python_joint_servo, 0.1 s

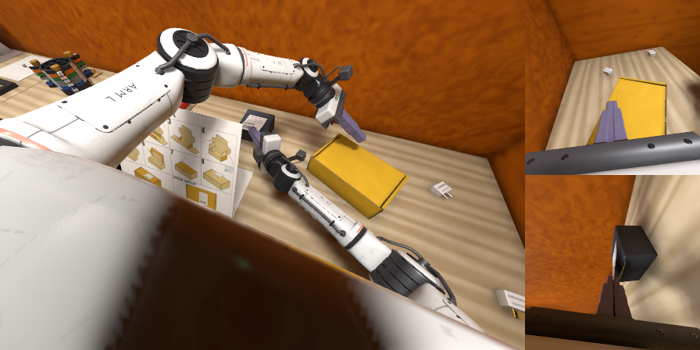R joints 38 -4 -71 69 -28 -20 -15, 552 256 899, 66 73 -19, -26 -2 -97, 0. L joints 89 7 -118 44 -9 50 -88, 615 -88 951, 3 -82 -57, -100 -4 0, 0. Torso joints 389. Base. Head 24 57. Camera 134 29 1344, 49 22 -84, 41 -91 0
right.servo_j([0.671, -0.076, -1.242, 1.208, -0.491, -0.345, -0.262])
right.gripper.move(0.000)
left.servo_j([1.547, 0.131, -2.060, 0.771, -0.158, 0.867, -1.534])
left.gripper.move(0.000)
torso.move(0.389)
base.move(0.000, 0.000, 0.000)
head.move(0.421, 1.000)

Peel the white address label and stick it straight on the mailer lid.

right.servo_j([0.653, -0.024, -1.256, 1.399, -0.468, -0.531, -0.293])
left.servo_j([1.549, 0.132, -2.060, 0.775, -0.158, 0.866, -1.533])
